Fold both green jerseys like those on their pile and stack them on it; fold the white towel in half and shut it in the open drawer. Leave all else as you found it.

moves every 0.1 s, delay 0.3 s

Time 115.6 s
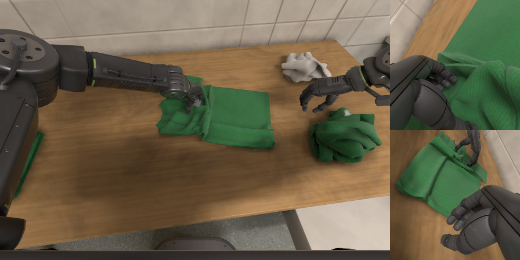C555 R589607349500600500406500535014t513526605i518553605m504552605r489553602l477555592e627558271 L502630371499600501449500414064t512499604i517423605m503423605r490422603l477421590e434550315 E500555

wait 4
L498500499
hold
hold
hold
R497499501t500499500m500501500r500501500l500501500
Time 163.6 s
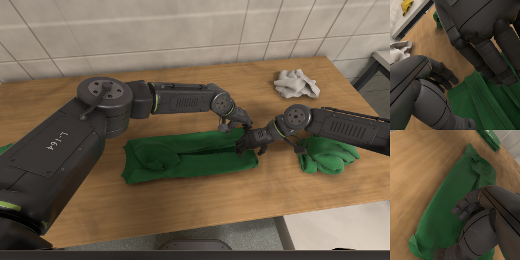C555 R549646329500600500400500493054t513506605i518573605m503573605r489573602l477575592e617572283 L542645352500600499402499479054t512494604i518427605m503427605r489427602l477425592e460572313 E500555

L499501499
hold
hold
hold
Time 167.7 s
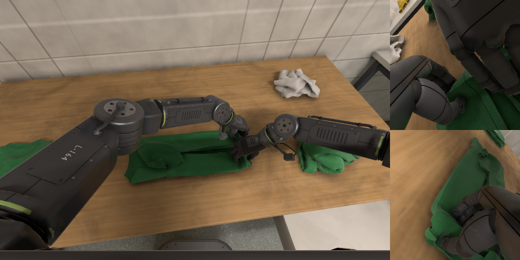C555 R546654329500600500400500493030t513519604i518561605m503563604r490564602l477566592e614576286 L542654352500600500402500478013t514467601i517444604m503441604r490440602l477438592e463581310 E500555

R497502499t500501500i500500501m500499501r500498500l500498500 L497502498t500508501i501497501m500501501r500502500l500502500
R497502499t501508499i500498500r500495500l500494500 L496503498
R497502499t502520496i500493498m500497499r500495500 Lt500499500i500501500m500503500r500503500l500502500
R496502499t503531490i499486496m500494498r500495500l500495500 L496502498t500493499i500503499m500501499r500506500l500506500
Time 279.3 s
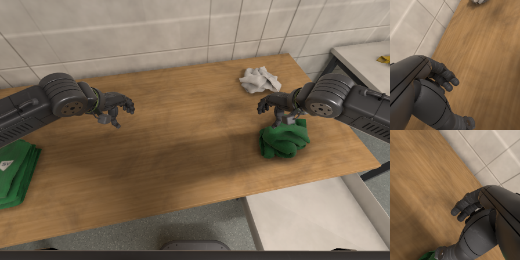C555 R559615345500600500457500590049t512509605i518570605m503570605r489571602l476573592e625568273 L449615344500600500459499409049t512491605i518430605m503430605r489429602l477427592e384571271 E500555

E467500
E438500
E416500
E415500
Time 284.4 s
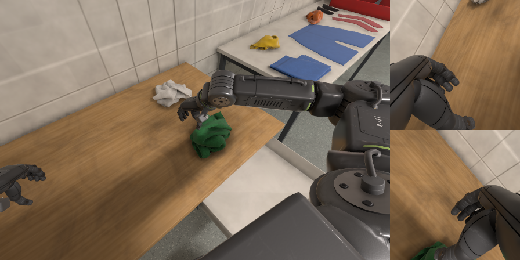C549 R499618361500600500423500563052t512507605i518571605m503571605r489572602l477574592e591569327 L402616301500600499510499400049t512491605i518430605m503430605r489429602l477427592e382572205 E470550

R517508526501517500500
R517508526501517500500t500498500i500502500m500502500r500502500l500502499
R517508526500517500500
R516508525500517500500t500498500i500502500m500502500r500502500l499504499
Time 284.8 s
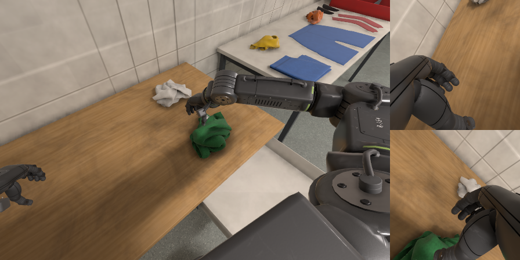C549 R506621371500600500439500579056t512505605i518574605m503574605r489574602l477575592e591570326 L402616301500600499510499400049t512491605i518430605m503430605r489429602l477427592e382572205 E470550

R516508526500518500500l499504499
R517508526501518500500t500498500i500502500m500502500r500502500l499504499
R517508526501518500500
R517508525501517499500t500498500i500502500m500502500r500502500l500502499
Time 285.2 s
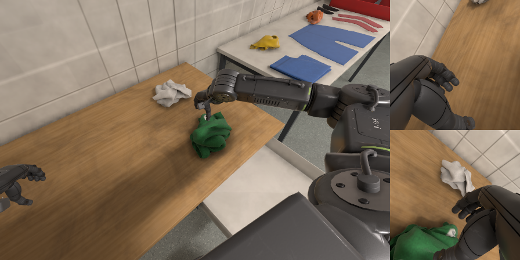C549 R510624379500600499454500589059t512503605i518575605m503575605r489576602l477574592e590571327 L402616301500600499510499400049t512491605i518430605m503430605r489429602l477427592e382572205 E470550

R517508525501517499500m500501500r500501500
R516508525501517500500t500498500m500502500r500502500l500502499
R516508526501518500500m500501500r500501500
R516508526500518500500t500498500i500502500m500502500r500502500l500504498e486504507
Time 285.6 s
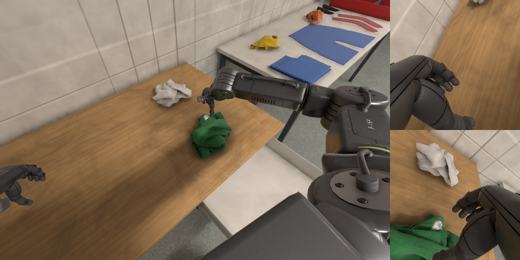C549 R516627389500600500474500597063t512502605i518577605m503577605r489578602l476578591e588573328 L402616301500600499510499400049t512491605i518430605m503430605r489429602l477427592e382572205 E470550

R516508526500517500500e484503508
R516508525501516500500
R516508524501515499500m500501500
R514507521501514499500t500499500r500501500l499504499
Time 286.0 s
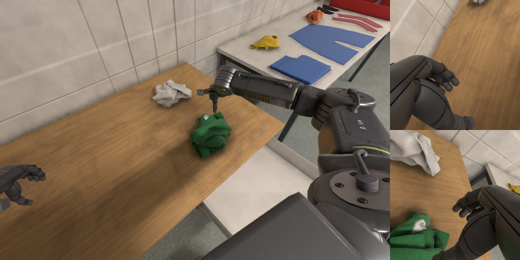C549 R522630398500600500495500600066t512500605i518578605m503579605r489579602l477577591e584575329 L402616301500600499510499400049t512491605i518430605m503430605r489429602l477427592e382572205 E470550

R512505517500512500500
R508503513501509500500
R505501507
hold
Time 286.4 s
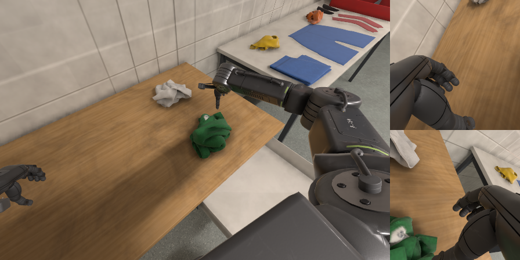C549 R527633407500600500514500599069t512499605i518580605m503580605r489580602l478578590e579577331 L402617301500600499510499400049t512491605i518430605m503430605r489429602l477427592e382572205 E470550

hold
R501499499500500500500
hold
hold
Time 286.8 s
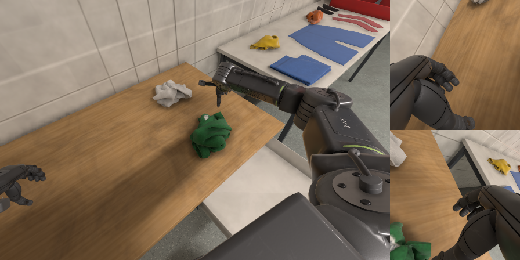C549 R529634411500600500521500598069t512498605i518580605m503580605r489581602l477581589e576578332 L402617301500600499510499400049t512491605i518430605m503430605r489429602l477427592e382572205 E470550

R501503501
R502508503t501501500r500499500l500499500
R503515506
R504520507t500502500i500499500m500499500l500501500
R504525507t500501500l500500501
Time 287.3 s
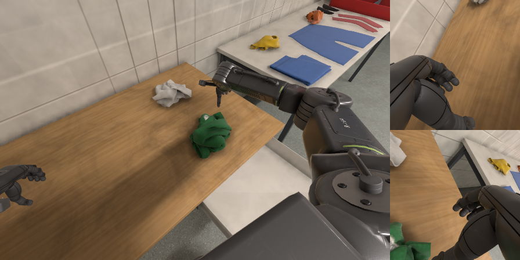C549 R529635411500600500522500598069t512498605i518580605m503580605r489581602l477581589e575578332 L402617301500600499510499400049t512491605i518430605m503430605r489429602l477427592e382572205 E470550

R504528505t500501500m500498500r500499500l500499501
R502530503
R502529502t500502500i500498500m500498500r500498500l500498501
R501528500t500504500i499496500
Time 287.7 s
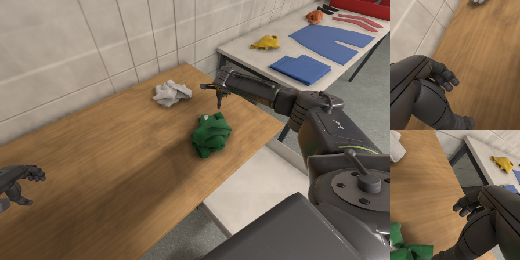C549 R530643414500600500521500598067t513499605i518579605m503579605r489580602l477581589e572582333 L402617301500600499510499400049t512491605i518430605m503430605r489429602l477427592e382572205 E470550

R500525498t500501500i500498500r500498500
R500521496t500503500i500497500m500498500
R500516495t500499500i500501500m500499500
R500509497
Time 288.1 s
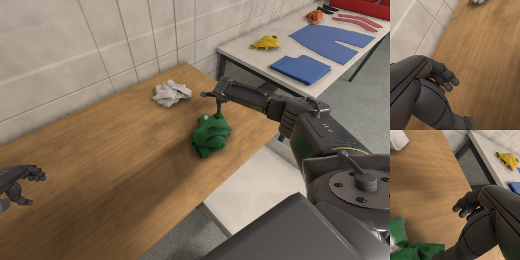C549 R531653415500600500521500598062t513502605i518576605m503578605r489578602l477579590e567586332 L402617301500600499510499400049t512491605i518430605m503430605r489429602l477427592e382572205 E470550

R500503498t500499500
hold
hold
hold
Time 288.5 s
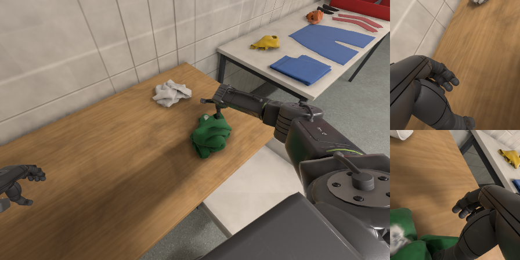C549 R531658414500600500521500598062t513502605i518577605m503576605r489577602l477578590e566588331 L402617301500600499510499400049t512491605i518430605m503430605r489429602l477427592e382572205 E470550

hold
R500499498i500498500r500497500l500498501
R500499497t500508500i500494500m500498500r500495500l500496501
R500499496t500501500i500497500r500498500l500498501
R500499495t500504500i500495500m500495500r500495500l500495501
R500499495t500503500i500497500m500495500
R500499496i500494500m500495500r500495500l500495500
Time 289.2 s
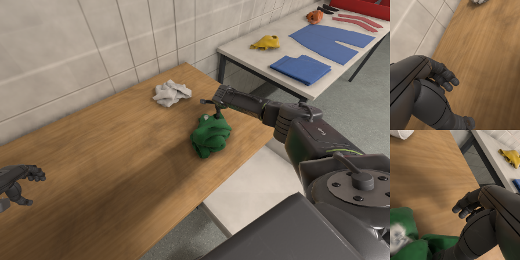C549 R531659413500600500521500598057t513505605i518573605m503576605r489574602l477575591e566588331 L402617301500600499510499400049t512491605i518430605m503430605r489429602l477427592e382572205 E470550

R499499496t500503500m500495500r500496500l500497500
R499499496t500503500i500495500m500495500r500495500l500497500
R499499495t500503500m500495500l500497500
R500499495t500504500i500496500m500495500r500495500l500496500
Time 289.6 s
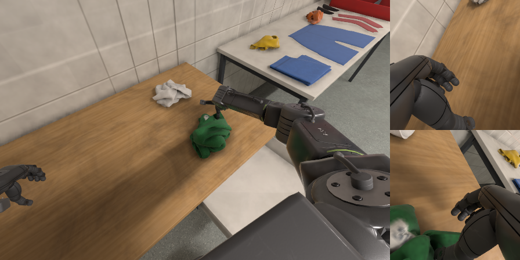C549 R531659412500600500522500598050t513508605i518570605m503571605r489570602l477571592e567588331 L402617301500600499510499400049t512491605i518430605m503430605r489429602l477427592e382572205 E470550

R500499496t500504500m500496500
R500499496t500504500i500496500m500495500r500495500l500496500
R499499496t500505500i500496500l500496500
R499499495t500505500i500496500m500495500r500495500e500497502
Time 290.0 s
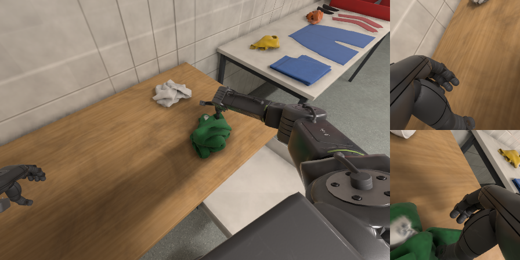C549 R530659411500600500521500598040t513512605i518564605m503564605r489564602l477567592e569588331 L402617301500600499510499400049t512491605i518430605m503430605r489429602l477427592e382572205 E470550

R499499495t500505500i500496500l500496500
R500499496t500505500i500496500m500495500r500495500l500496500
R500499496t500505500i500496500m500497500r500497500l500496500
R500499496t500506500i500496500m500495500r500496500l500495500
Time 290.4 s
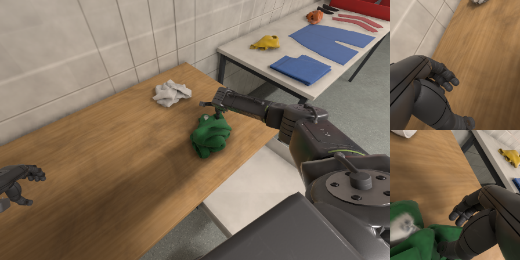C549 R530659410500600500521500598030t513517605i517560605m503559605r489559602l477562592e569587331 L402617301500600499510499400049t512491605i518430605m503430605r489429602l477427592e382572205 E470550

R500499495t500505500i500496500m500497500r500497500l500496500
R499499495t500507498m500498499r500495500l500494500
Rt500502500i500499500m500498500r500498500l500497500
R499499496t500505500i500496500m500495500r500495500l500495500
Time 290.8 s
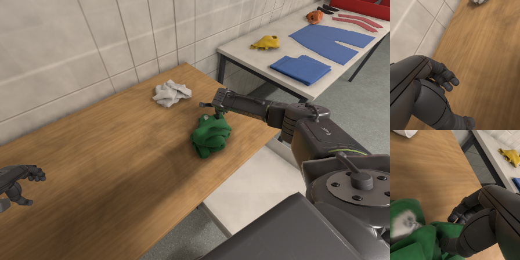C549 R530659409500600500521500598019t513523605i517555605m503554605r489555602l477557592e570587330 L402617301500600499510499400049t512491605i518430605m503430605r489429602l477427592e382572205 E470550

R500499496t500502500i500496500
R500500495t500504500i500496500m500495500r500495500l500495500
R500500495t500505500i500495500m500495500r500495500l500494500
R500499496m500495500r500495500l500494500
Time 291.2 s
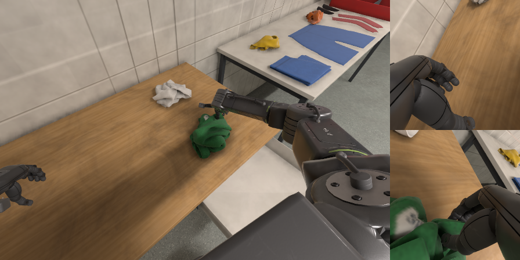C549 R529659408500600500521500598011t513527605i517552605m503550605r489550602l477552592e571587330 L402617301500600499510499400049t512491605i518430605m503430605r489429602l477427592e382572205 E470550

R500499497t499504500i500495500m500495500r500495500l500494500
Rt499505500i500495500m500495500r500494500l501494499
Rt500505500i500495500m500494500r500494500
Rt500506500i500494499
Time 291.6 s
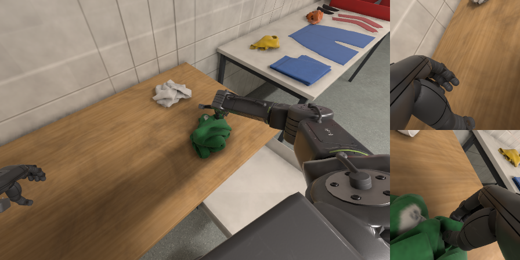C549 R529659407500600500521500598001t513532605i517546605m503545605r489545602l476545592e572587330 L402617301500600499510499400049t512491605i518430605m503430605r489429602l477427592e382573205 E470550

Rt500509499i500493498l500499500
Rt501518494i499490497m501494497
Rt503531486i498483492m501490494
Rt505540479i497478489m502487492
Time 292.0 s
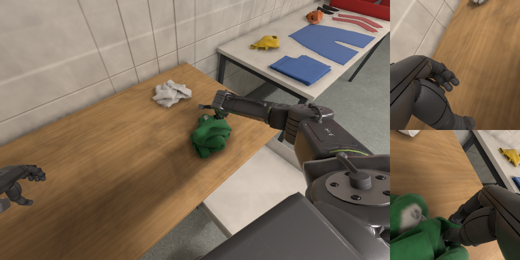C549 R529659406500600500521500598000t513532606i518544606m503541607r489538603l477540591e572587330 L402617301500600499510499400049t512491605i518430605m503430605r489429602l477427592e382572205 E470550

hold
Rt504538480m499487493
hold
hold
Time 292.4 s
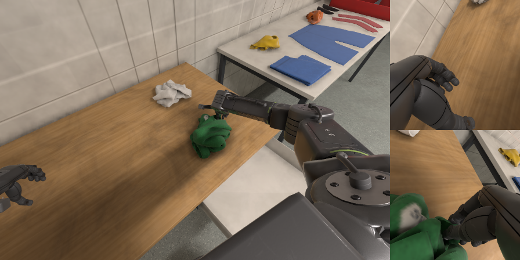C549 R529659406500600500521500598000t513534606i518544606m505542607r489538602l477540592e572587330 L402617301500600499510499400049t512491605i518430605m503430605r489429602l477427592e382572205 E470550

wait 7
R500492498500499500500
R499485496500498500500
R498474495501497501500
R496466493502495502500
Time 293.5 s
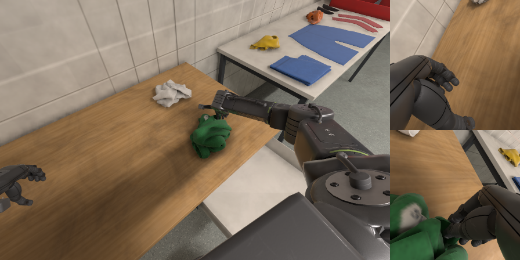C549 R529658406500600500521500598000t513536606i518545606m503539606r489538602l477540592e572587330 L402617301500600499510499400049t512491605i518430605m503430605r489429602l477427592e382573205 E470550

R495458492502494502500
R494454491502493503500
R493452491503492503500
R492452490504491503500
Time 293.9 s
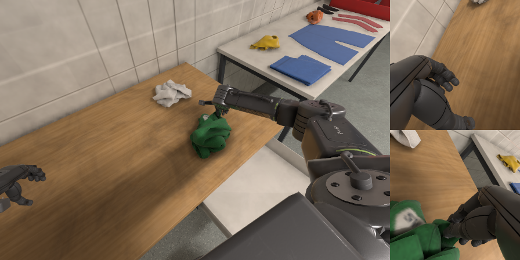C549 R528650405499600502517499599000t513536605i518545606m503539606r489538602l477540592e576584330 L402617301500600499510499400049t512491605i518430605m503430605r489429602l477427592e382572205 E470550

R491452490504490502500
R490452489505490502500e515480498
R489451489506490503500
R488452488507489504500
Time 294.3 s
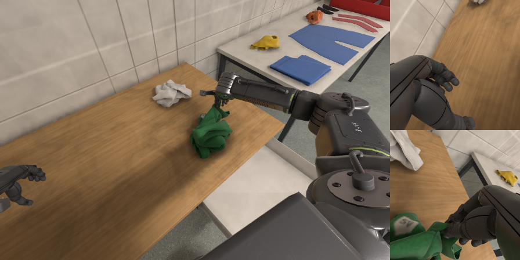C549 R525631402495600506506494600000t514536605i518545606m503539606r489538602l477540592e585577328 L402617301500600499510499400049t512491605i518430605m503430605r489429602l477427592e382573205 E470550

R487452488508488504500
R486453488508487504500
R485453487509487504500
R484453487510486505500
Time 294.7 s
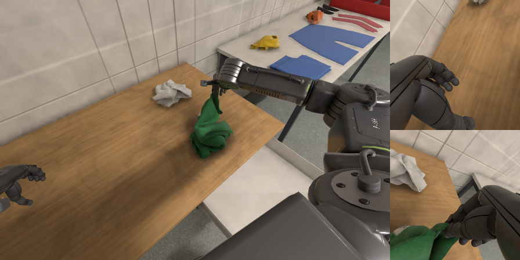C549 R521614398490599513494486599000t514536605i518545606m503539606r489538602l477540592e590570327 L402617301500600499510499400049t512491605i518430605m503430605r489429602l477427592e382572205 E470550

R484454486510487505500
R484455486510487505500
R483455486510488505500
R483455486510489505500
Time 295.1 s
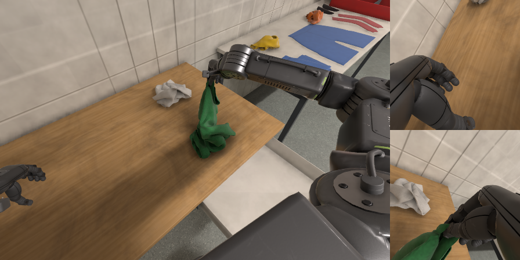C549 R515598394482596523479474594000t514536605i518545606m503539606r489538602l477540592e594566325 L402617301500600499510499400049t512491605i518430605m503430605r489429602l477427592e382572205 E470550

R482457486510490505500
R481457486510490505500
R480458485510491505500
R479458485510491505500e497493504
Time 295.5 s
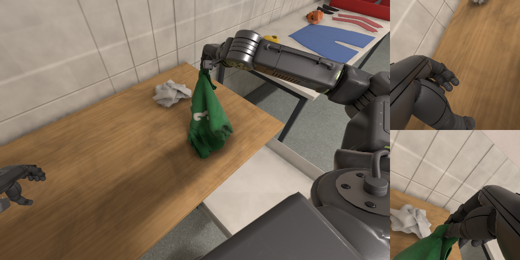C549 R509583390473591531469461587000t514536605i518545606m503539606r489538602l477540592e596563324 L402617301500600499510499400049t512491605i518430605m503430605r489429602l477427592e382573205 E470550

R478458484511492505500
R477458484512492504500
R475459484512493504500
R475459484512493504500
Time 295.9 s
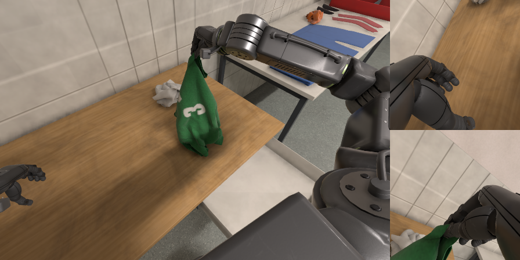C549 R501568385465585538462449578000t514536605i518545606m503539606r489538602l477540592e595560325 L402616301500600499510499400049t512491605i518430605m503430605r489429602l477427592e382572205 E470550

R474460483512493504500
R474461483512494503500
R473461482512494503500
R473462482512494503500
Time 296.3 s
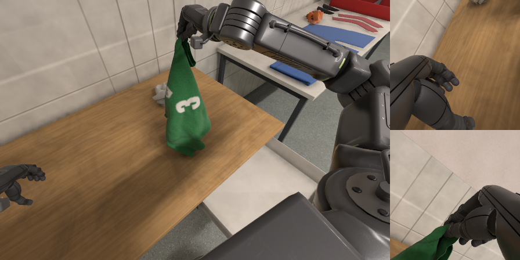C549 R493555381458578546459439568000t514536605i518545606m503539606r489538602l477540592e592560328 L402616301500600499510499400049t512491605i518430605m503430605r489429602l477427592e382572205 E470550

R472463481511494503500
R472464481511495503500
R472465480510495502500e471493514
R472466480509496502500e472490513
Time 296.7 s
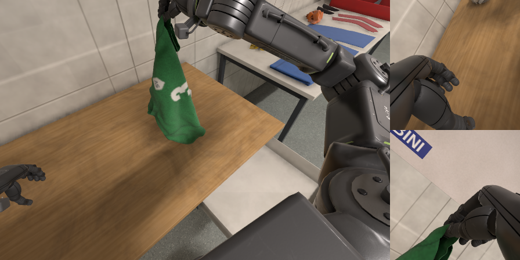C549 R482540375451569554457428554000t514536605i518545606m503539606r489538602l477540592e582559334 L402616301500600499510499400049t512491605i518430605m503430605r489429602l477427592e382572205 E470550

R471467479509496502500
R470468478509496502500
R469469477509496502500
R469469477509496502500
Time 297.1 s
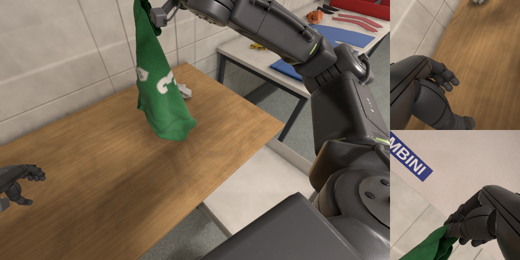C549 R472528368447561559456421543000t514536605i519545606m503539606r489538602l477540592e572556338 L402616301500600499510499400049t512491605i518430605m503430605r489429602l477427592e382572205 E470550

R469469476508497501500
R469470476508497501500
R470473477507497501500e465483503
R472476479507498501500e468483501
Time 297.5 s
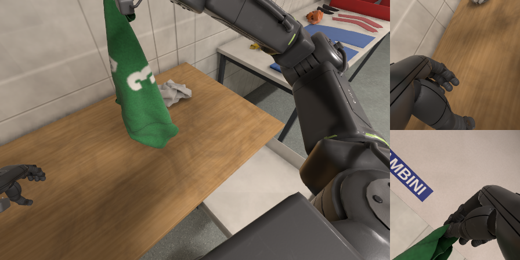C549 R461517361443554562456417533000t514536605i519545606m503539606r489538602l477540592e559552341 L402617301500600499510499400049t512491605i518430605m503430605r489429602l477427592e382572205 E470550

R477481482506498501500
R484485486
R491491491
hold
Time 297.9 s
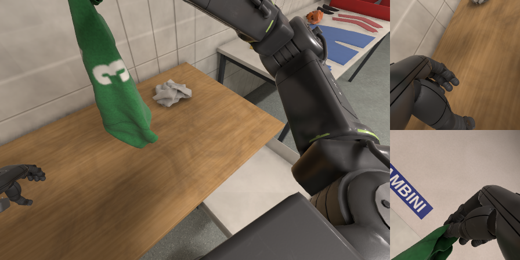C549 R451509354441549565455414525000t514536605i519545606m503539606r489538602l477540592e548546342 L402616301500600499510499400049t512491605i518430605m503430605r489429602l477427592e382572205 E470550

hold
R502499499501500501500
hold
hold
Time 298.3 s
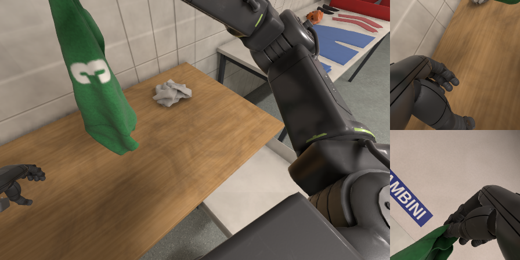C549 R448506352441548565455414523000t514536605i519545606m503539606r489538602l477540592e545544342 L402616301500600499510500400049t512491605i518430605m503430605r489429602l477427592e382572205 E470550

R502500499500500500500
hold
E508494
E532476
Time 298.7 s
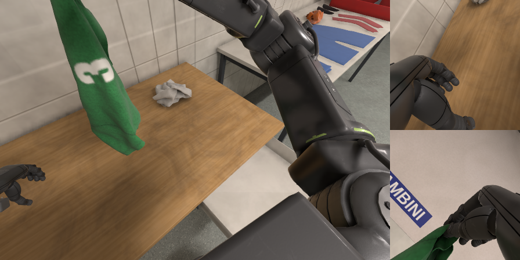C549 R448506351441547565456413523000t514536605i519545606m503538606r489538602l477540592e545545342 L402616301500600499510499400049t512491605i518430605m503430605r489429602l477427592e382572205 E470550

E563453
E587436
R501499499 E591433
E573446
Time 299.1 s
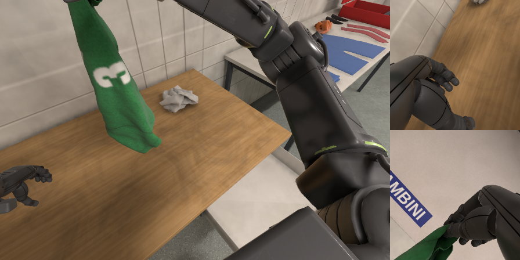C545 R461508356448547571459413527000t514536605i519545606m503538606r489538602l477540592e557546336 L410618311500600499499499400049t512491605i518430605m503430605r489429602l477427592e380574218 E477545

hold
hold
hold
hold
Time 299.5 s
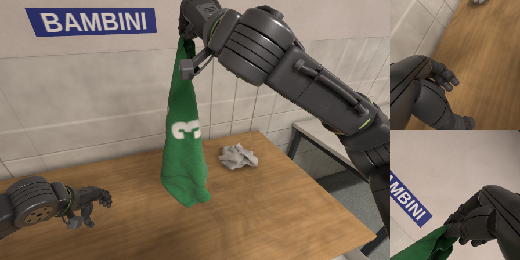C531 R501512361473547584469413539000t514536605i519545606m503538606r489538602l477540592e586550312 L438622334500600500468499405049t512491605i518430605m503430605r489429602l477427592e381578255 E495532

hold
hold
hold
hold
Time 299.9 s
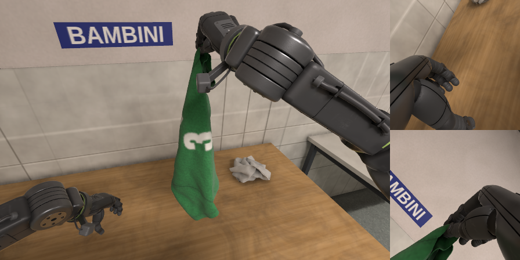C530 R506512361476547585471413540000t514536605i519545606m503538606r489538602l477540592e589551309 L443622336500600500464499407049t512491605i518430605m503430605r489429602l477427592e382578260 E497530

hold
hold
hold
hold
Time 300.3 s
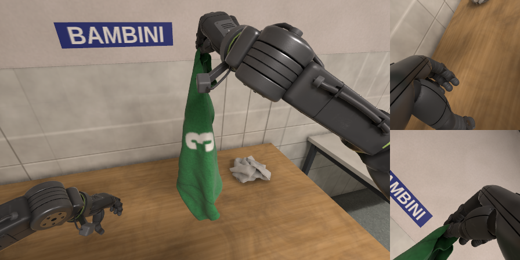C530 R506512361476547585471413540000t514537605i519545606m503538606r489538602l477540592e589551309 L443622336500600500464499407049t512491605i518430605m503430605r489429602l477427592e382578260 E497530

hold
hold
hold
hold
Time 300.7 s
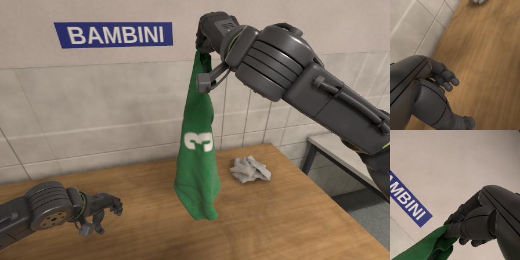C530 R506512361476547585471413540000t514537605i519545606m503539606r489538602l477540592e589551309 L443622336500600500464499407049t512491605i518430605m503430605r489429602l477427592e382578260 E497530

hold
hold
hold
hold
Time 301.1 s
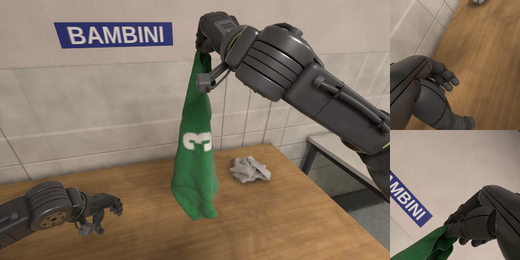C530 R506512361476547585471413540000t514537605i519545606m503538606r489538602l477540592e589551309 L443622336500600500464500407049t512491605i518430605m503430605r489429602l477427592e382578260 E497530

hold
hold
hold
hold
